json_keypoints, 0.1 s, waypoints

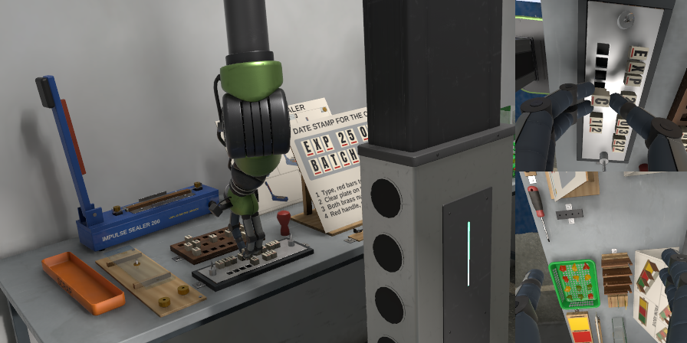R 528 -682 362, 0 0 -100, 100 0 0, 126, tips 0 -75 146, 12 74 147, -12 74 147. L 344 100 52, 0 0 -100, 100 0 0, 15, tips 0 16 146, 12 -16 147, -12 -15 147. Base. Camera -760 778 605, 80 -53 -28, -57 -82 -9
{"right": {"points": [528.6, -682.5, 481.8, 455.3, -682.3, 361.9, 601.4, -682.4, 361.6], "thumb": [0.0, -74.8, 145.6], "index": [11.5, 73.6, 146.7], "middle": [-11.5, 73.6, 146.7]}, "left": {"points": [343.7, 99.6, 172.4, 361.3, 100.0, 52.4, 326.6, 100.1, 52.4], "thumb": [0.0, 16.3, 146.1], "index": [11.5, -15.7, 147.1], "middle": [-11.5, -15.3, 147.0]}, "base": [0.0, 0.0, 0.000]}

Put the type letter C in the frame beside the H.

{"right": {"points": [529.2, -683.2, 481.3, 456.0, -683.2, 361.4, 602.1, -683.2, 361.2]}, "left": {"points": [342.0, 100.1, 171.5, 352.6, 99.7, 51.6, 332.0, 99.9, 51.5], "thumb": [0.0, 12.0, 144.9], "index": [11.5, -12.0, 146.0], "middle": [-11.5, -11.8, 146.0]}, "base": [0.6, 0.7, -0.001]}
